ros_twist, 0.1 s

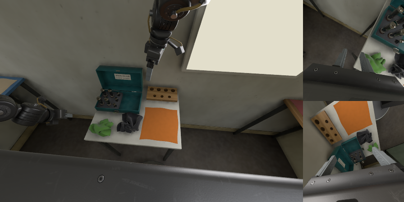R 526 38 411, 0 18 -98, -98 21 4, 110. L 372 528 164, 41 10 -91, 25 -97 0, 40. Base. Head 5 55. Camera 122 7 740, 57 5 -82, 9 -100 0

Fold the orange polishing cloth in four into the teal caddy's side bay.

right_twist: {linear: {x: 0.039, y: -0.071, z: -0.141}, angular: {x: 0.08, y: 0.34, z: -1.78}}
right_gripper: {position: 0.110}
left_twist: {linear: {x: 0.000, y: 0.000, z: 0.000}, angular: {x: 0.00, y: 0.00, z: 0.00}}
left_gripper: {position: 0.040}
cmd_vel: {linear: {x: 0.000, y: 0.000}, angular: {z: 0.00}}
head: {pan: 0.00, tilt: 0.00}
